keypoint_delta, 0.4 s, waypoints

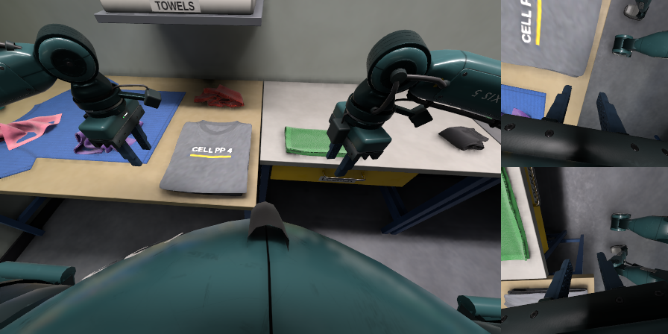R 193 311 255, 1 100 0, 11 0 -99, 40. L -259 311 285, 0 100 0, -7 0 -100, 41. Base. Head 4 52. Camera 1305, 0 79 62, 100 0 0

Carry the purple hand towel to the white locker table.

R500500499 L501500500499500500499501500 B500570500 E500500
